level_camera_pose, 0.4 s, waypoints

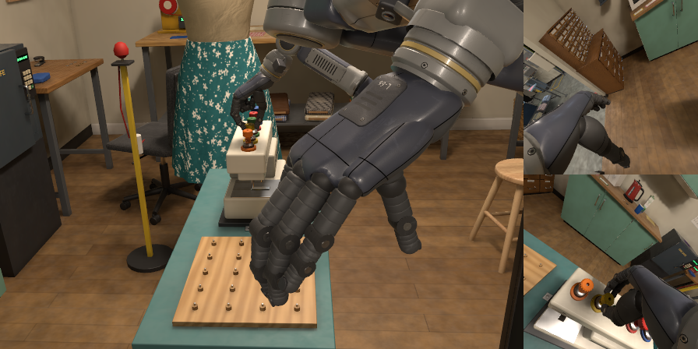R -47 412 1313, 0 100 0, -100 0 8, 18, tips 16 30 124, 24 62 125, 6 63 125, -10 40 61, -21 39 55. L 51 210 337, 0 100 0, 95 0 31, 96, tips 15 12 123, 21 -106 124, 4 -106 125, -13 -107 122, -28 -104 102. Base. Camera 661, -2 39 92, 100 4 0
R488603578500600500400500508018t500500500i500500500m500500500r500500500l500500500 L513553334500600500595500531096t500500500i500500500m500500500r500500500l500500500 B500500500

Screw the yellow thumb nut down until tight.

R488603578500600500409500542001t501521493i498489497m499490496r500501496l500501497
